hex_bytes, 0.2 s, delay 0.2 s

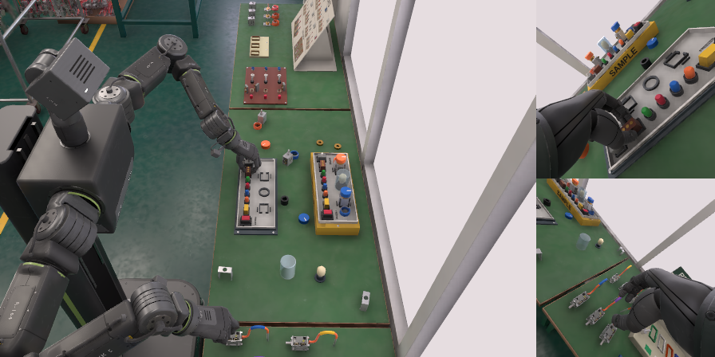R -102 900 397, 0 100 0, 97 0 24, 28, tips 12 19 104, 20 59 106, 5 60 105, -8 34 55, -18 33 50. L -58 1061 1017, 0 100 0, -100 0 6, 12, tips 13 -27 104, 19 -52 104, 7 -51 105, -8 -36 47, -18 -35 43. Base. Camera 1090, 0 74 68, 100 -1 0

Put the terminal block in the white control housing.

8047FD7FE800800800A508008008008008008008008008008008008008008008008197E07317FA801881A7980088480080079880D7FF78480180180281E7FD808812800800800
